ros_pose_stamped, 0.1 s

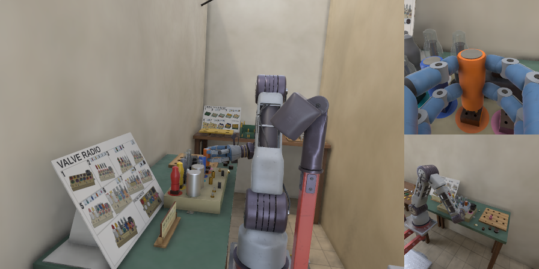R 552 -399 119, 96 25 -11, 26 -97 1, 25, tips 18 -20 146, 18 21 146, -18 20 146, -18 -19 145. Base. Camera 406 777 426, 15 -97 -18, -99 -16 4
pose: {position: {x: 0.5518, y: -0.3991, z: 0.1190}, orientation: {x: -0.738, y: -0.099, z: -0.662, w: 0.083}}
gripper: {position: 0.0249}
thumb: {thumb_x: 0.0182, thumb_y: -0.0198, thumb_z: 0.1456}
index: {index_x: 0.0184, index_y: 0.0211, index_z: 0.1457}
middle: {middle_x: -0.0184, middle_y: 0.0196, middle_z: 0.1457}
ring: {ring_x: -0.0184, ring_y: -0.0187, ring_z: 0.1454}
base: {forward: 0.0000, left: 0.0000, turn_left: 0.000}

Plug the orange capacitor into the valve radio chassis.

pose: {position: {x: 0.5524, y: -0.3988, z: 0.1175}, orientation: {x: -0.740, y: -0.100, z: -0.660, w: 0.082}}
gripper: {position: 0.0099}
thumb: {thumb_x: 0.0182, thumb_y: 0.0093, thumb_z: 0.1306}
index: {index_x: 0.0184, index_y: -0.0198, index_z: 0.1217}
middle: {middle_x: -0.0184, middle_y: -0.0194, middle_z: 0.1227}
ring: {ring_x: -0.0184, ring_y: 0.0193, ring_z: 0.1244}
